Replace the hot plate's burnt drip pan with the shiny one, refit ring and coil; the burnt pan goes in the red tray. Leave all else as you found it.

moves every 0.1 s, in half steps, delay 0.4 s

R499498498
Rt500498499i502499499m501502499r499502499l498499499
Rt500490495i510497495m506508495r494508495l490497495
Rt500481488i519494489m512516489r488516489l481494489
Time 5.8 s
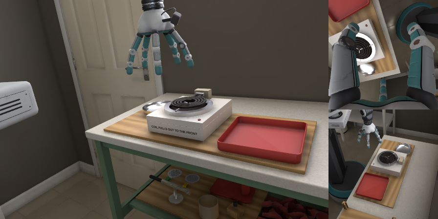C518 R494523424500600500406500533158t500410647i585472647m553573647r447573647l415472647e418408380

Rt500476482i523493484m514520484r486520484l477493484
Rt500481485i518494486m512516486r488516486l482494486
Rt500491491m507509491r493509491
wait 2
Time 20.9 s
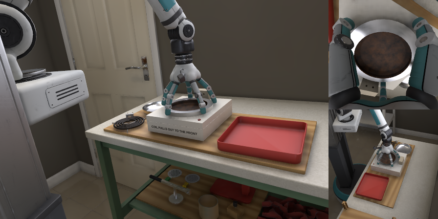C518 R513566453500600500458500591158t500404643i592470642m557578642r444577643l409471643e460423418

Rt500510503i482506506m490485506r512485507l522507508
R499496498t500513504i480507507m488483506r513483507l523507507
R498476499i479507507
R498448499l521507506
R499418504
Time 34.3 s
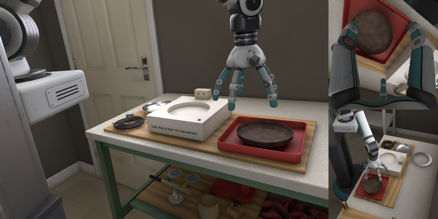C518 R551551422500600500451500587158t500409646i586472646m553573647r447573646l414472646e470426403

R431480577501504502500
R431488579500504500500
R430496579500506500500
R429498577501506502500
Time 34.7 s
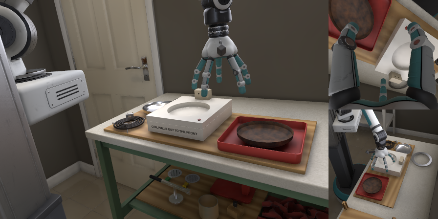C518 R536545439500600500455500589158t500409646i586472647m553573647r447573646l414472646e460419408

R429498577502504501500
R431498577502504501500
R431498577500506500500
R431500579500506500500
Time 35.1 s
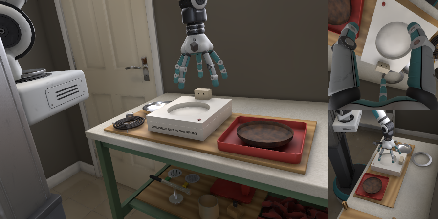C518 R521543457501600499458501591158t500409646i586472647m553573647r447573646l414472646e453417414

R431506577502504501500
R430514575502504501500
R434526574500506500500
R437540571
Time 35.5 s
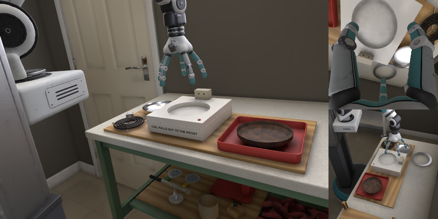C518 R506543474501600499462501593158t500409646i586472647m553573647r447573646l414472646e447417421

R449558559502502501500
R461572543502504501500
R480576523
R492570507
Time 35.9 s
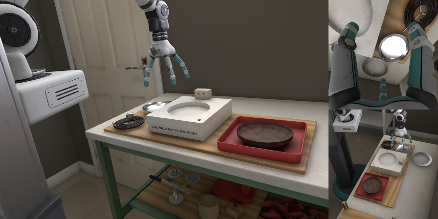C518 R491548491501600499466501594158t500409646i586472647m553573647r447573646l414472646e444420430

R499552498
R501534496
R501516496
hold
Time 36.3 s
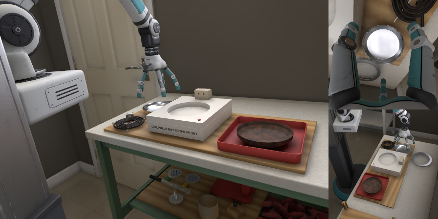C518 R484563499500600500468500595158t500409646i586472647m553573647r447573646l414472646e446429440

hold
hold
hold
R502498499
